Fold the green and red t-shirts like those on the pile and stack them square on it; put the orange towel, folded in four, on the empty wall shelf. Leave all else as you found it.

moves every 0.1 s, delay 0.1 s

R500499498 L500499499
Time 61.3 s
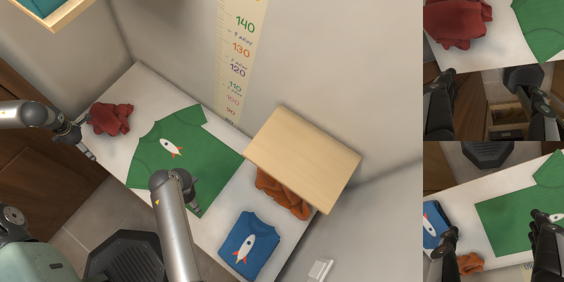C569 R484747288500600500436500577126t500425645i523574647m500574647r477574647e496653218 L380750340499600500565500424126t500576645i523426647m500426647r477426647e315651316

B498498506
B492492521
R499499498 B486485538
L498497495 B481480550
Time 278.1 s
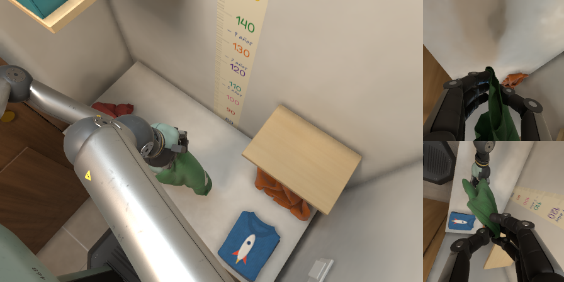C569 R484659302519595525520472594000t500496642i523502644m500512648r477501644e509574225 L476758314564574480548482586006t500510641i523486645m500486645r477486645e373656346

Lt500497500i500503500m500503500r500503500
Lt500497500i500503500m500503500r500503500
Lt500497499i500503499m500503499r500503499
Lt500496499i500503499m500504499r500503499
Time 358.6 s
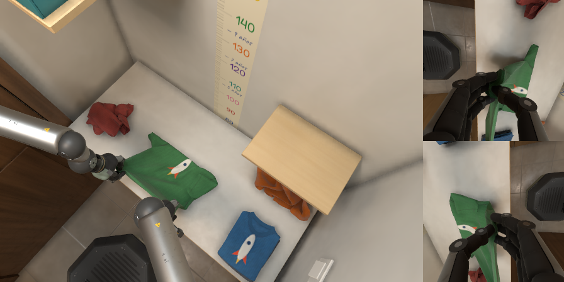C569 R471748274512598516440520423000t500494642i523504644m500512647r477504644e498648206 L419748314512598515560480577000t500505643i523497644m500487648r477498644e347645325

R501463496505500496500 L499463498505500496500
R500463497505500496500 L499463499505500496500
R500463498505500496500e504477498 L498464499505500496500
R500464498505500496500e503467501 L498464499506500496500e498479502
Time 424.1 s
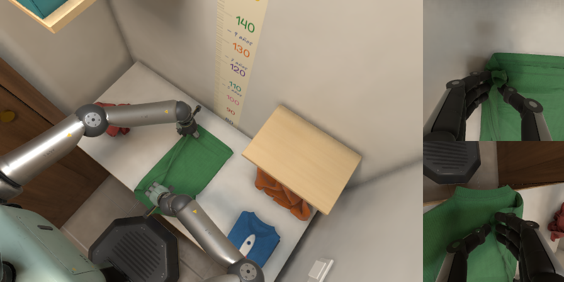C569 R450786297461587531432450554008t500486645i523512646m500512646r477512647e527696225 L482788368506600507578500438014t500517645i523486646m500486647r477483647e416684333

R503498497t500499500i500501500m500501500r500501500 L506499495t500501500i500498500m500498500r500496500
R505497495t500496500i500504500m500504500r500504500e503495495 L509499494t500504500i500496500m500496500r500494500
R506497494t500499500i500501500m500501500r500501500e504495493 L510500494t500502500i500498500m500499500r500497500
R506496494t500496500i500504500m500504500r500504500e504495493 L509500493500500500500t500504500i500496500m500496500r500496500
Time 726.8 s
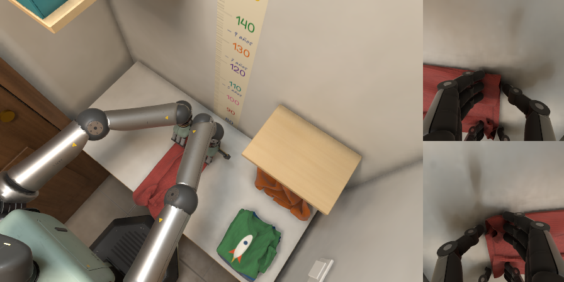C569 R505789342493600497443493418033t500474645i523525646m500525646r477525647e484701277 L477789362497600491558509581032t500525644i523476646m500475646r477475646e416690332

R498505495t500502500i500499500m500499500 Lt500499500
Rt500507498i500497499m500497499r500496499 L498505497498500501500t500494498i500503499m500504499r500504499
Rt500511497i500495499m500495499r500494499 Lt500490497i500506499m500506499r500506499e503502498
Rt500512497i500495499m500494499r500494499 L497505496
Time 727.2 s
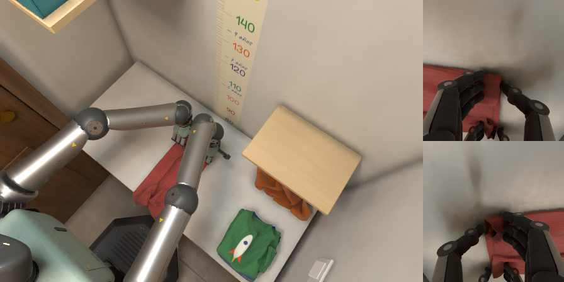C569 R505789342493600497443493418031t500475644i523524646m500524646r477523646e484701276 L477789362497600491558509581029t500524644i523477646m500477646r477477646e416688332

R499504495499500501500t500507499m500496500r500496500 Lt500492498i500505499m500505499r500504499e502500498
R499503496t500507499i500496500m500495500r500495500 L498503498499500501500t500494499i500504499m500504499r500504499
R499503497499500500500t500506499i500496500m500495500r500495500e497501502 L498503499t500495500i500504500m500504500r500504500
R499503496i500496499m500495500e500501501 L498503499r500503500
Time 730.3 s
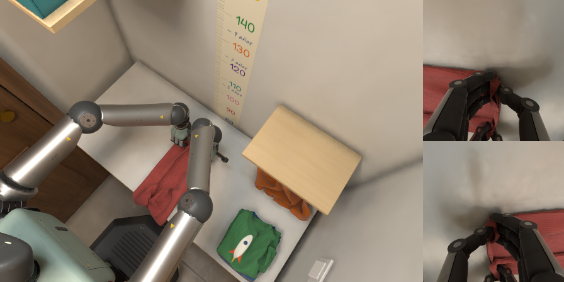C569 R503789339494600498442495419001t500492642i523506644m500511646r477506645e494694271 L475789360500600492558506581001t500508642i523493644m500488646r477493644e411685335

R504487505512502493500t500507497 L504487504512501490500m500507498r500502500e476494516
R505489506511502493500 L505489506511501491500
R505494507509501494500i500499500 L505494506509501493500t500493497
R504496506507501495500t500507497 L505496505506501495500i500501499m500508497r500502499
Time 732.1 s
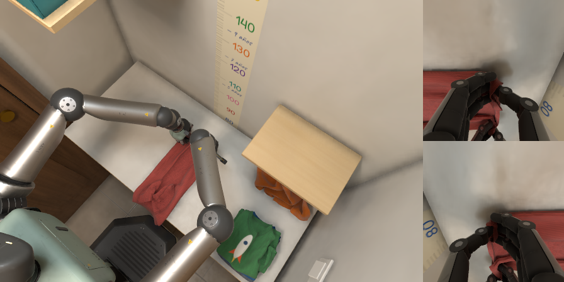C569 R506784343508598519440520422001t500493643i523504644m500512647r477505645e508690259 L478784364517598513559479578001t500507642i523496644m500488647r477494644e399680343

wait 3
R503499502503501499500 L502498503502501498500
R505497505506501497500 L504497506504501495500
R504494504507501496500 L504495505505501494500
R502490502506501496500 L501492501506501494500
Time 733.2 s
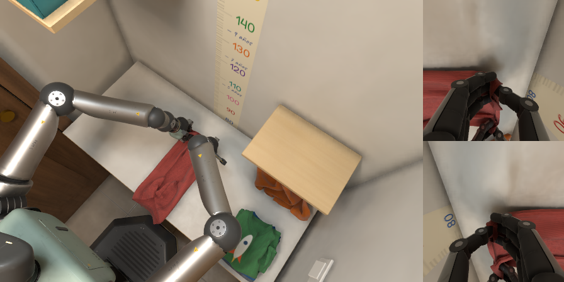C569 R508777345516593532441535428001t500493643i523504644m500512647r477505645e513687254 L480777365528593524557464574001t500507642i523496644m500488647r477494644e393676346

R497482494503500497500 L496481494503500497500
R496482494503500497500i500499500 L495483493503500498500
R494484493503500498500 L495484492503500498500
R495484491502500498500 L494484491502499498500
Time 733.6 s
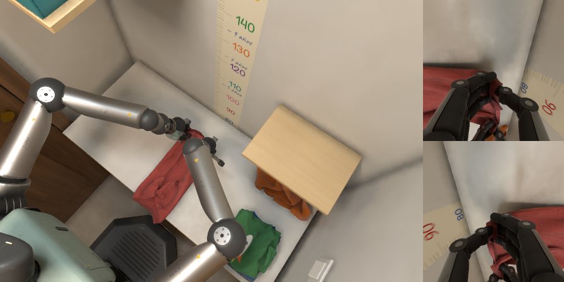C569 R506769342520591537443541429001t500493643i523504644m500512647r477504645e515682250 L478769363531591529556458572001t500507642i523496644m500488647r477494644e389671346

R493485489502500498500 L492484490502500498500
R492485489503500498500 L492486489503500498500e494489498
R494488491 L493489491
R495492493501501499500 L495492493501500499500
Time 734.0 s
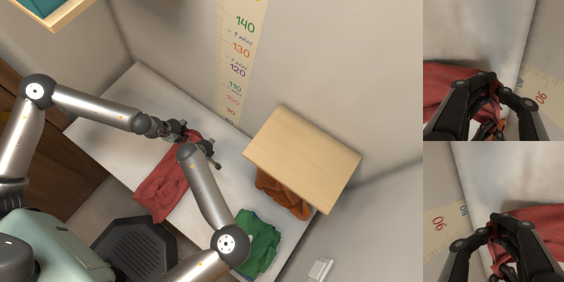C569 R504763338523589540444546431001t500493643i523503644m500512647r477504645e517678246 L475763359534588532554454570001t500507642i523496644m500488647r477494644e385666346

R497496496 L497496496
hold
L499499499
hold
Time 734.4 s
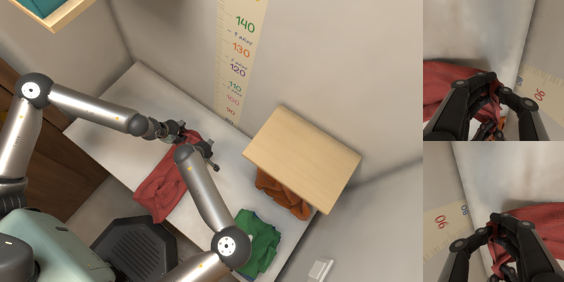C569 R503762337524588540444546432001t500493643i523503644m500512647r477504645e517677245 L475762358535588532554453570001t500507642i523496644m500488647r477494644e384664346

hold
B499500500
B491500500
B479500500
L498497497501500500500 B467500500
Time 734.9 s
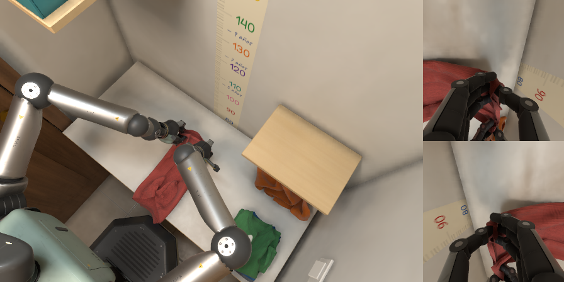C569 R503762336523589540443546432001t500493643i523503644m500512647r477504645e516677244 L474762357534588532554453570001t500507642i523496644m500488647r477494644e383664345

B456500501
B447500501
B441500501
B439500501
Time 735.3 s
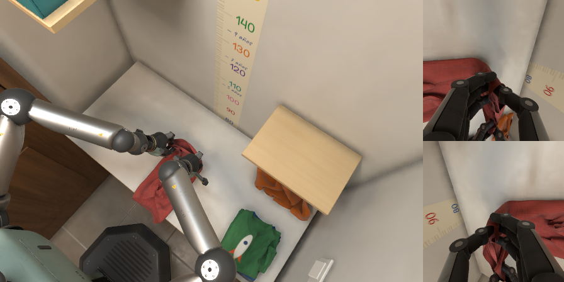C569 R491762322524588540444546432001t500493643i523503644m500512647r477504645e505677230 L462761342534588533554453570001t500507642i523496644m500488647r477494644e372664330

B438500501
B441501500
B446501500
L499500500 B454500501
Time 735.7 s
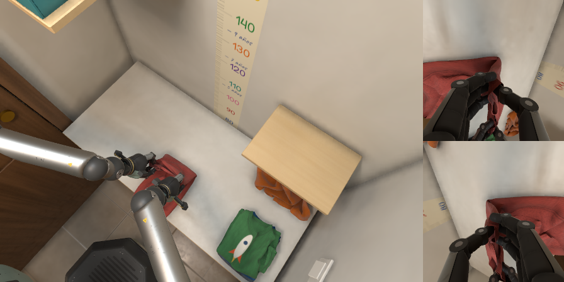C569 R473762300524588540444546431001t500493643i523503644m500512647r477504645e488677209 L445761321534588533553453570001t500507642i523496644m500488647r477494644e355664309

B463500501
B474500500
B487500500
hold
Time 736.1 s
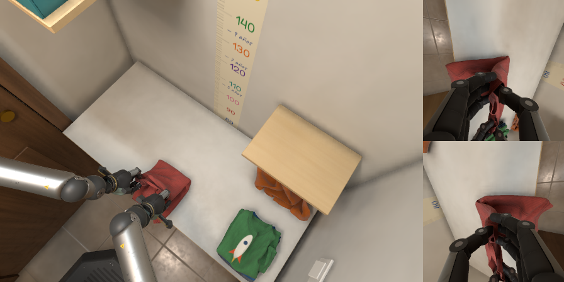C569 R463762287524588541444546431001t500493643i523503644m500512647r477504645e477677196 L434761308534588533553453570001t500507642i523496644m500488647r477494644e344664295

hold
hold
hold
hold
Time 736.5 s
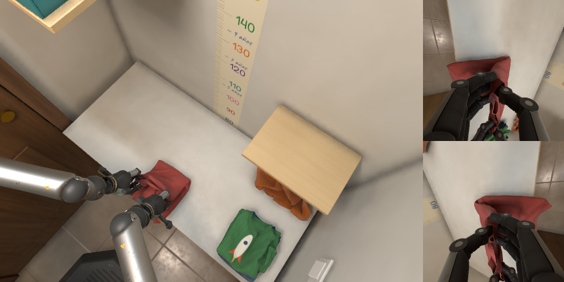C569 R463763288523589540444546431001t500493643i523503644m500512647r477504645e477677195 L434762308534588533553453570001t500507642i523496644m500488647r477494644e344664295

hold
hold
hold
hold
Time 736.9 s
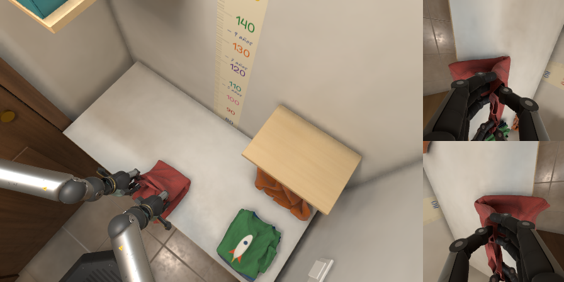C569 R462762287523588541444546431001t500493643i523503644m500512647r477504645e477677195 L434761307534588533553453570001t500507642i523496644m500488647r477494644e343664295

hold
R498501497501500499500 L498502497501500499500
R496505495503500498500 L496505495502500498500
R495510492504501498500 L495510493503500497500
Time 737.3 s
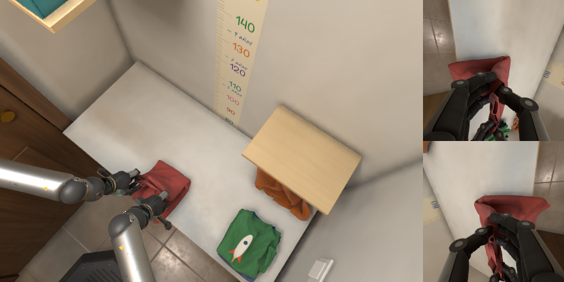C569 R462762287524588541444547432001t500493643i523503644m500512647r477504645e477677195 L434762307535588533553452570001t500507642i523496644m500488647r477494644e343664295

R494513491505501497500 L494512492504501496500
R494514491505501497500 L494514492504501496500
R494514491505501497500 L494514492504500495500
R494514492505501497500 L494514492504500495500
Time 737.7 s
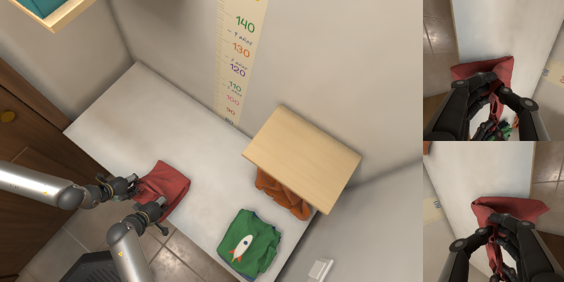C569 R460768284528584546445554436001t500493643i523503644m500512647r477504645e479681194 L432767304539584538551446567001t500507642i523496644m500488647r477494644e343667296

R494514492505501497500 L495514492504501496500
R495514492505501496500 L495515493504501496500
R496515492505501496500 L495515493504501496500
R495516493505501497500 L496515494504501495500e500518505
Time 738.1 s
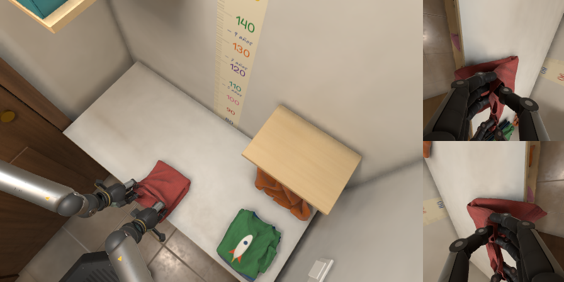C569 R458774281533579552448561441001t500493643i523503644m500512647r477504645e480685194 L430774301545579542548439563001t500507642i523496644m500488647r477494644e343672298

R495515494505500497500 L496515494504500495500e497523507
R496516494506500497500 L496515494504500495500e497525507
R497515494505501497500 L497514495504501496500e497524506
R497512494504501497500 L497512496503501497500e494523506
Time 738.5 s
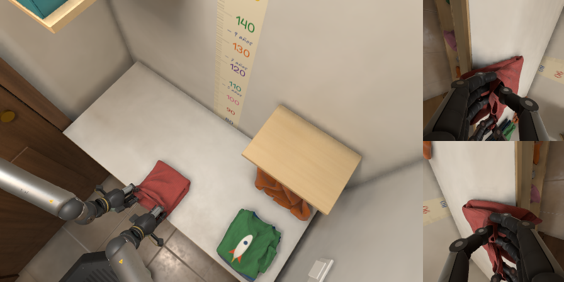C569 R456781278537573558450568446001t500493643i523503644m500512647r477504645e480691194 L428781299551572547544432558001t500507642i523496644m500488647r477494644e342681300

R497508496503501498500 L498508497502500497500e495517504
R498504498502500499500 L499504498e497510502
hold
hold
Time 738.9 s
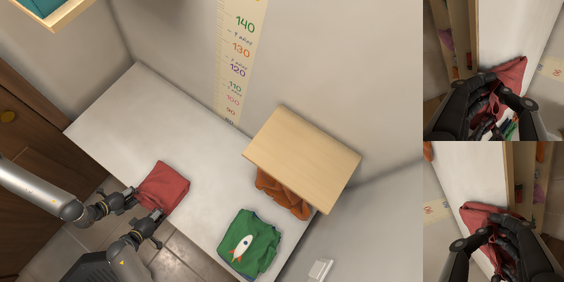C569 R456785277540569561452572450001t500493643i523503644m500512647r477504645e480695195 L428785298554569548542428556001t500507642i523496644m500488647r477494644e340688302

hold
hold
hold
hold
L499499499
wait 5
R498499498 L499500498
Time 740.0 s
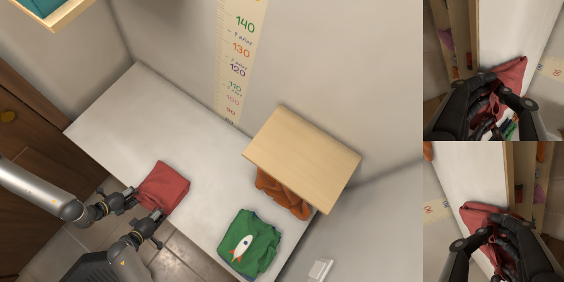C569 R456785277539569561452572450001t500493643i523503644m500512647r477504645e480695195 L428785298554569548542428556001t500507642i523496644m500488647r477494644e340688302

R497500496 L498500497
R496501496 L497501496
R497501496 L497501495
R497500496t500505498i500502501m500493498r500499500 L497500496t500496499i500498501m500507498r500500501
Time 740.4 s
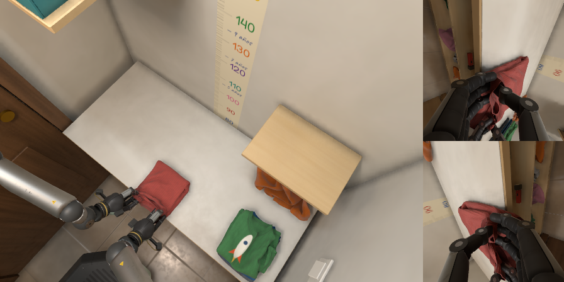C569 R455786276539569561452572450001t500493643i523503644m500512647r477504645e480695195 L427786297554569548542428556001t500507642i523496644m500488647r477494644e340689302

R498500496t500499500i500505502m500496499r500504501 L498499497t500503501i500494502m500502499r500496501
R498499497t500493502i500509503m500500499r500508502 L498499497t500507503i500492503m500499500r500494502
R498499497t500494502i500506502m500499500r500506502 L498499497i500494502m500500499
R497499497t500491502i500507501m500503500r500507501 L498498497t500510502i500494501m500497500r500494501
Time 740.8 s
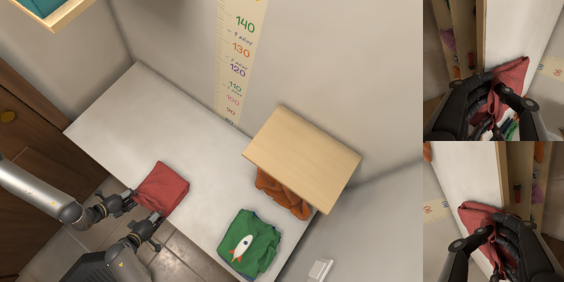C569 R454786275539569561452572450003t500490644i523509646m500511646r477509646e480695195 L426786296554569548542428556004t500510644i523490646m500488647r477490646e340689302

Rt500496501i500502500m500501500r500502500 Lt500504500i500498500m500499500r500498500
R498499498t500495500i500505500m500504500r500505500 L498499498t500505500i500495500m500496500r500495500
R498499497t500499500i500501500m500501500r500501500 L498499497t500501500i500498500m500498500r500498500
R497498497t500496500i500505500m500504500r500504500 L498499497t500504500i500495500m500495500r500495500
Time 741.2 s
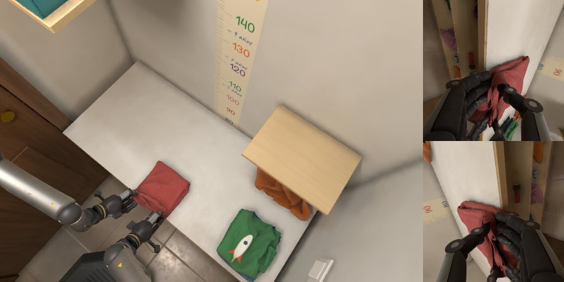C569 R453786274539569561452572450012t500484645i523513647m500514647r477514647e480696195 L425786295554569548542428556013t500517645i523486646m500486646r477486646e340689302

R497498497t500499500i500502500m500501500r500501500 L498499496t500502500i500498500m500498500r500498500
R495498494t500496500i500505500m500504500r500504500 L496498494501501499500t500505500i500495500m500495500r500495500
R493498492501501499500t500499500i500501500m500501500r500501500e497501506 L494497493t500502500i500498500m500499500r500498500
R492498491t500496500i500504500m500504500r500504500e495501507 L493497492501501498500t500504500i500496500m500496500r500496500
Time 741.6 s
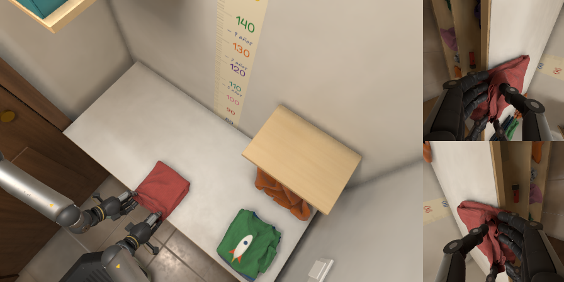C569 R452786272540569561452572450017t500482645i523517647m500517647r477517647e480696195 L424786293555568548542428555020t500520645i523482647m500482646r477482646e340689302

R492498491502501499500t500499500i500501500m500501500r500501500 L493498492t500502500i500499500m500498500r500499500
R493498492t500496500i500504500m500504500r500504500 L494499493500501499500t500505500i500496500m500495500r500496500
R494498493501501499500t500499500i500501500m500501500r500501500 L495498493501501498500t500502500i500499500m500499500r500499500
R494499492501501499500t500496500i500504500m500504500r500504500 L495499493501501498500t500504500i500495500m500496500r500495500
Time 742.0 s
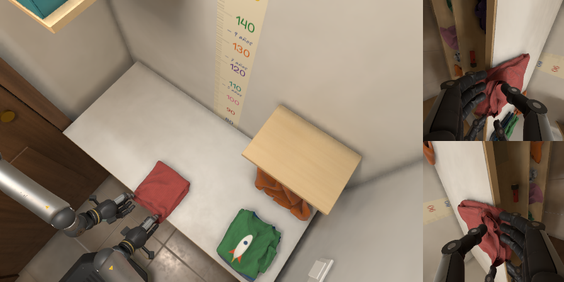C569 R449785269541567562452574452022t500479645i523520647m500520647r477519647e478697198 L422785291557567548541426554027t500523645i523479647m500478647r477479646e339689303

R494499493502501499500t500499500i500501500m500501500r500501500 L495499493t500501500i500498500m500499500r500498500
R494499494t500496500i500504500m500504500r500504500 L495499494501501499500t500504500i500495500m500495500r500495500
R495499495501501499500t500499500i500501500m500501500r500501500 L496499495501501498500t500502500i500499500m500499500r500499500
R496499495502501499500t500496500i500503500m500504500r500504500e494500508 L497499496501501498500t500505500i500496500m500496500r500496500
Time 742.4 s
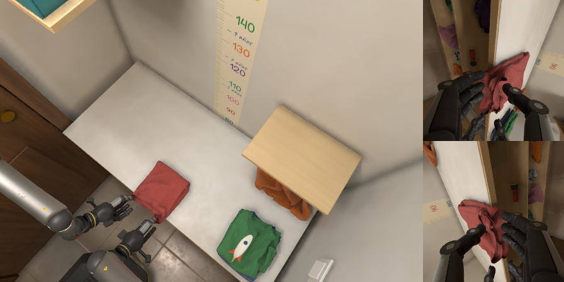C569 R447785266543565563453575454028t500476645i523523647m500522647r477522647e476699200 L420785288559565548540425552033t500526645i523475647m500475647r477475646e337690303

R496499496502501499500t500499500i500501500m500501500r500501500e493496509 L497499496501501498500t500502500i500499500m500499500r500499500e495503501
R497500497502501499500t500496500i500504500m500504500r500504500e492496510 L498499497501501498500t500504500i500496500m500496500r500496500
R498501497502501498500t500499500i500501500m500501500r500501500e491498511 L498500497501501498500t500501500i500499500m500499500r500499500
R498501496502500498500t500496500i500503500m500503500r500504500e490498511 L499500497502500497500t500504500i500496500m500496500r500496500e499501500
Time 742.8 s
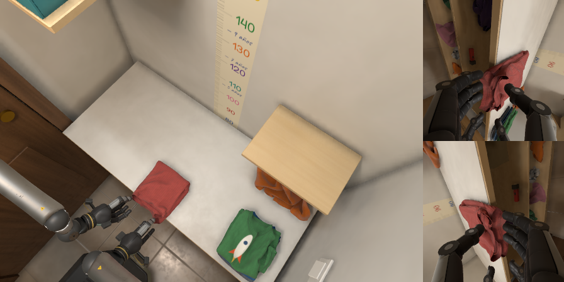C569 R446785265544562564453577457033t500474645i523525647m500525647r477525647e473698204 L419785287562562548538423551039t500529645i523472647m500472647r477472647e335691304

R498501496502500498500t500499500i500500499m500500499r500501500e489498511 L499501497502500497500t500501500i500499500m500499500r500499500e498504501
R498501497503500498500t500496500i500504500m500504500r500504500e487497513 L498502497502501498500t500504500i500496500m500496500r500496500e501498499
R497502497503501498500t500499500i500501500m500501500r500500499e483495517 L498502497502501497500t500501500i500499500m500499500r500499500
R497503496502501499500t500496499i500504500m500504500r500503499e478489519 L498502497502500497500t500505500i500496500m500496500r500496500e515491496
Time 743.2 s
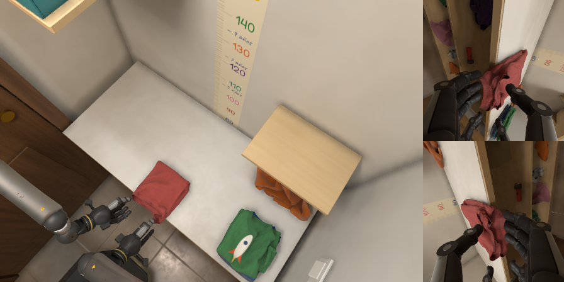C569 R445786264546558567456580460038t500471645i523527646m500527646r477528647e468697210 L418786286564558549536420548045t500532645i523469647m500470647r477469647e335691304

R498503497502500498500t500499499i500501500m500501500r500501500e473484522 L499502498502500498500t500501500i500499500m500499500r500499500e508497496
R499504497502500498500t500496499i500504500m500504500r500504500e469486522 L498504498501501498500t500504500i500496500m500496500r500496500e507500498
R499503497502501498500t500498500i500501500m500501500r500502500e468487521 L500502498501501497500t500501500i500499500m500499500r500499500e504502499
R499504497502501498500t500495500i500504500m500504500r500505500e466491520 L501504496501501497500t500505500i500496500m500495500r500496500e491521505
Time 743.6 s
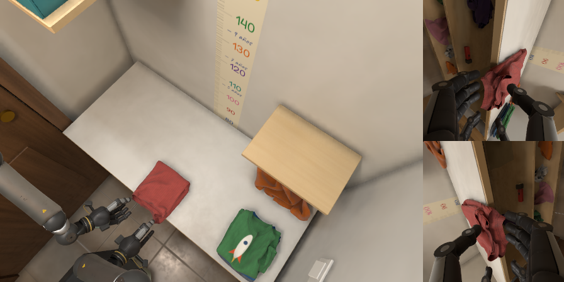C569 R445788263548555569458583463043t500469645i523530647m500530647r477530646e456692219 L418787286567555550533417546050t500534645i523467647m500467647r477467647e341688302

R500503498502501498500t500493500i500507500m500507500r500507500e469495517 L499503499502500497500t500507500i500493500m500493500r500493500e481535508
Rt500490500i500510500m500510500r500510500e482497509 L497501502t500510500i500490500m500490500r500490500e486524505
Rt500488500i500512500m500512500r500511500 L499499502t500512500i500488500m500489500r500489500
Rt500488500i500512500m500512500r500511500 Lt500513500i500488500m500488500r500488500
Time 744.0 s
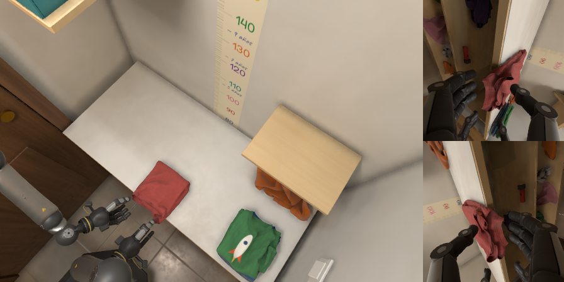C569 R445788264550552569459585466058t500461645i523538647m500538647r477538646e444689226 L417789286568552551531416544065t500542645i523459647m500459647r477459647e335698304

Rt500487500i500512500m500512500r500512500 Lt500511500i500490500m500490500r500489500
Rt500489500i500510500m500510500r500510500 Lm500493500r500493500
hold
hold
